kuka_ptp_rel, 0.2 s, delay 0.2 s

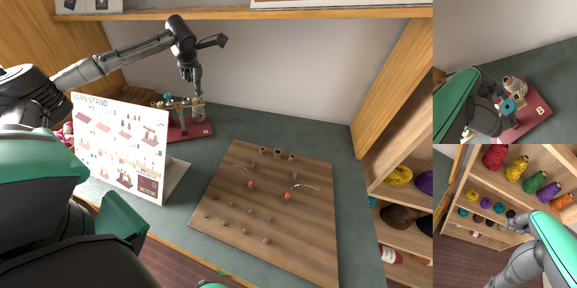R joints 50 92 6 118 98 -101 29, 352 -371 435, 0 1 -100, 100 0 0, 96, tips 15 -12 123, 21 106 124, 4 106 125, -13 107 122, -28 104 102. L joints 100 78 -85 98 60 -80 62, 532 474 235, 1 -1 -100, -75 -66 0, 12, tips 15 -28 124, 15 -66 125, 6 -45 63, -10 -43 56, -22 -42 51. Torso joints 270. Base. Head 37 38. Camera 111 52 510, 56 48 -68, 60 -79 -6

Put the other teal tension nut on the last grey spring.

R: PTP_REL {A1 0.04, A2 -0.08, A3 0.00, A4 -0.01, A5 -0.05, A6 -0.07, A7 -0.01}
L: PTP_REL {A1 -0.59, A2 1.17, A3 0.36, A4 -1.11, A5 0.43, A6 1.30, A7 -1.94}
L: GRIP(0.0)
